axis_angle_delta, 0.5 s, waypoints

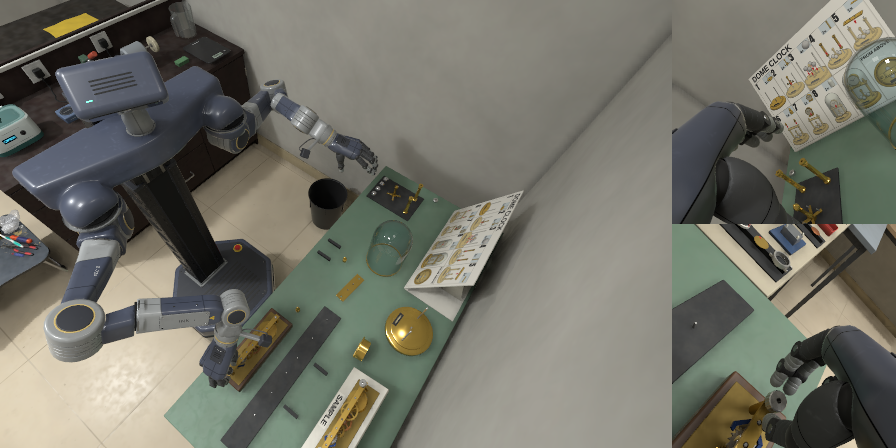R 507 -274 93, 0 0 -100, 19 -98 0, 24, tips 15 27 124, 24 66 125, 7 67 125, -10 39 64, -21 39 59. L 439 419 257, 35 20 -91, -89 -21 -39, 96, tips 15 12 123, 21 -106 124, 4 -106 125, -13 -107 122, -28 -104 102. Base. Camera 780 -259 1108, -27 46 -85, 80 59 7

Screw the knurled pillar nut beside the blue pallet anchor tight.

right position: -0.1 -0.1 0.0; rotation: 0.00 0.00 1.00 61.2; gripper: 2.4; thumb: 0.0 0.1 0.0; index: 0.0 0.0 0.0; middle: 0.0 0.0 0.0; ring: 0.0 0.1 0.2; little: 0.0 0.0 0.0
left position: 0.0 -0.1 0.0; rotation: 0.89 -0.43 0.13 0.1
base: 0.0 0.0 0.0
